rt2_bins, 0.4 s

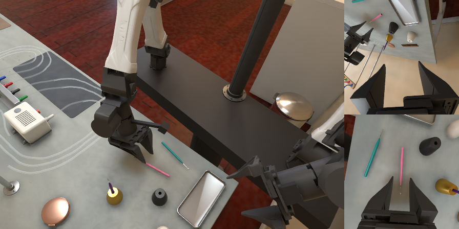R 349 -37 48, 3 38 -93, 96 23 12, 37. L 316 222 192, 63 -51 -59, 32 86 -40, 75. Camera 555 208 655, -48 -40 -78, -70 71 8

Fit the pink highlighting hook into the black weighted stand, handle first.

0 128 136 115 135 121 134 167 128 128 128 128 128 128 0
